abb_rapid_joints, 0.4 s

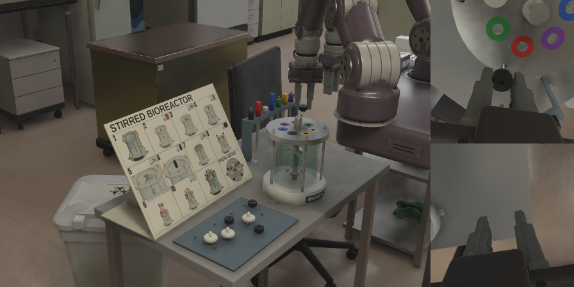R joints 20 33 16 107 0 24 -20, 413 -316 233, 0 0 -100, -1 -100 0, 30. L joints -41 51 -14 110 0 32 168, 380 -90 248, 0 0 -100, 80 60 0, 24. Torso joints 834. Base. Camera -407 1241 782, 59 -70 -40, -76 -65 0
T_ROB_R: MoveAbsJ [19.8,32.8,15.7,106.9,0.3,24.4,-19.7], vmax, fine, tool0;
T_ROB_R: g_MoveTo 30.1;
T_ROB_L: MoveAbsJ [-41.1,50.9,-13.8,110.5,0.0,32.1,168.1], vmax, fine, tool0;
T_ROB_L: g_MoveTo 23.9;
Set_torso [833.7];
Set_base [0.0,0.0,0.0];

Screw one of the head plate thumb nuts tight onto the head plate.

T_ROB_R: MoveAbsJ [19.8,32.9,15.7,106.8,0.4,24.4,-19.8], vmax, fine, tool0;
T_ROB_L: MoveAbsJ [-41.1,51.1,-13.6,110.5,0.1,31.6,168.0], vmax, fine, tool0;
T_ROB_L: g_MoveTo 0.0;
Set_base [0.0,0.1,0.0];
